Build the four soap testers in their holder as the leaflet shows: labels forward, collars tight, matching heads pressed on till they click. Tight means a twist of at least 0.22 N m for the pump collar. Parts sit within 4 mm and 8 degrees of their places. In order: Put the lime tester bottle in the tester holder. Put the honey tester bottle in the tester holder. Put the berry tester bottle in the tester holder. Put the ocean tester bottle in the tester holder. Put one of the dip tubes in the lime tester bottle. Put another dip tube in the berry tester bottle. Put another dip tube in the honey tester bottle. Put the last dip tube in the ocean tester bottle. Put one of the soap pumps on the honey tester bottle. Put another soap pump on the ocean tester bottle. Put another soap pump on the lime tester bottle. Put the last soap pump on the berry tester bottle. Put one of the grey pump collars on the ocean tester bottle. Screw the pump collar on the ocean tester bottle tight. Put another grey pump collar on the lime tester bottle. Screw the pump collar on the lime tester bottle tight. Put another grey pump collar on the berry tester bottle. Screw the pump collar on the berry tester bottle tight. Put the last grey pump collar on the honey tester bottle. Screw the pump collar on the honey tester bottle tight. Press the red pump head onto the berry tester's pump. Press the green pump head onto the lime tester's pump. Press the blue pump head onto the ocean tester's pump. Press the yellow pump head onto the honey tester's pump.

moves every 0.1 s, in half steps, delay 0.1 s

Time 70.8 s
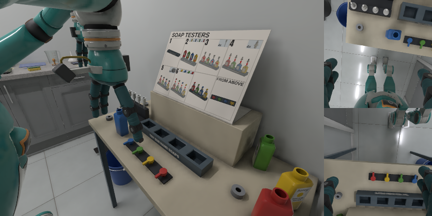C526 R474542318500600501426500567126t500425646i512574647m488574647e477495244 L430528397500600500574500433126t500575645i512426647m488426647e368497428

hold
R500494500e494490498 L500494500
R498480499501500498500e481466494 L498478499501500498500e506494500
R498462499e467436492 L497460497e508484497
R497450497501500498500e457420492 L497448497501500498500e505470491
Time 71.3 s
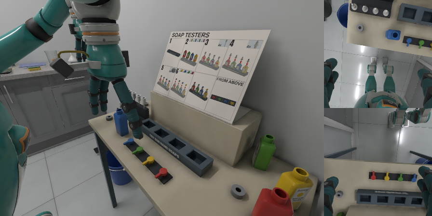C526 R474540318501600501426500567126t500425646i512574647m488574647e475492243 L430526397500600501574500433126t500575645i512426647m488426647e369496428

R498444496501500498500e454418492 L497444497e503462487
R500452497e460422494 L498452496e499462486
R500456500501500498500e462422498 L498454499501500498500e493458486
R498460499e460424500 L500458500e490458484
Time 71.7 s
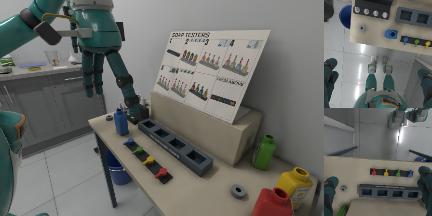C526 R473527317502600502426500567126t500425646i512574647m488574647e465474242 L429512396501600502574500433126t500575645i512426647m488426647e369488425

R498460499e460426503 L498462499e492460482
R501464498e461426506 L500466500e490462481
R502466501e454422513 L502468501e490462475
R503476503499500502500e453422523 L505478504499500502500e488468474
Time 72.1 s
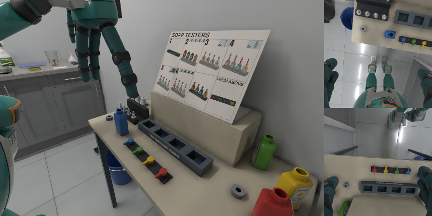C526 R473518317502600502426500567126t500425646i512574647m488574647e456457243 L429503396502600502574500433126t500575645i512426647m488426647e367479421

R505492504497500503500e468440528 L505498507497500503500e493484478
R505506504 L506510508497500503500e499502492
R503508503499500502500 L506512505
hold
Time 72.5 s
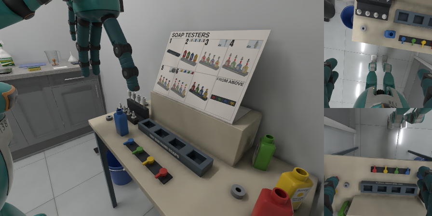C526 R474517317500600500426500567126t500425646i512574647m488574647e450445248 L430503397499600500574501433126t500575645i512426647m488426647e365475417

hold
L495492496
B502500499
B511501495
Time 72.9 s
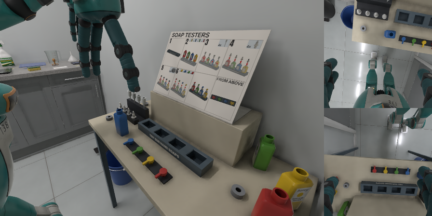C526 R474517317500600500426500567126t500425646i512574647m488574647e450445248 L430503397500600501574501433126t500575645i512426647m488426647e366476417

R503500503 B525503489
B539504484
B549504480
B556504477
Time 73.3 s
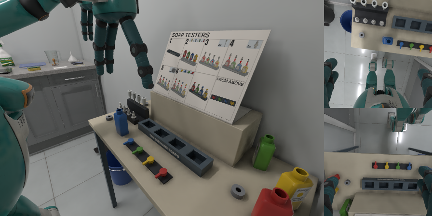C526 R481517323500600500428500570126t500425646i512574647m488574647e454445253 L441503404500600501571501430126t500575645i512426647m488426647e375476425

B560505475
B560505474
B556505476
B550504479
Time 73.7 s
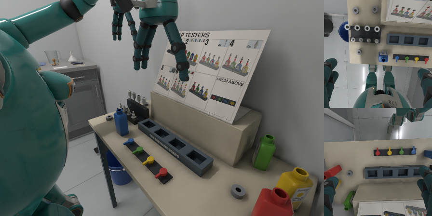C526 R497517334500600500433500575126t500425646i512574647m488574647e466445267 L462503417500600501566501425126t500575645i512426647m488426647e400476444

B540503483
B528502488
B515502493
hold
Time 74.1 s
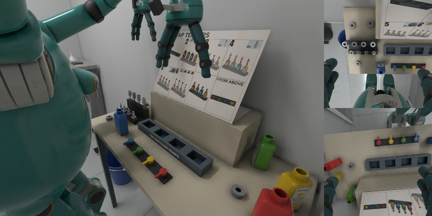C526 R511517342500600500438500578126t500425646i512574647m488574647e475445276 L481503427499600500562501422126t500575645i512426647m488426647e419476456

hold
hold
hold
hold
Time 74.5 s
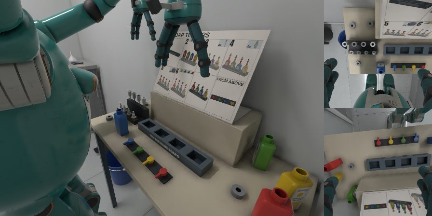C526 R510516341501600500438500578126t500425646i512574647m488574647e475445276 L479503427500600501562501422126t500575645i512426647m488426647e420476457

hold
hold
hold
hold
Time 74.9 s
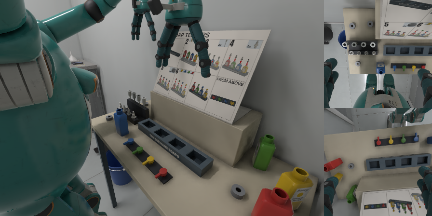C526 R510517341500600500438500578126t500425646i512574647m488574647e475445277 L480503427500600501562501422126t500575645i512426647m488426647e420476457

hold
hold
R503498497
R507496492503502500500
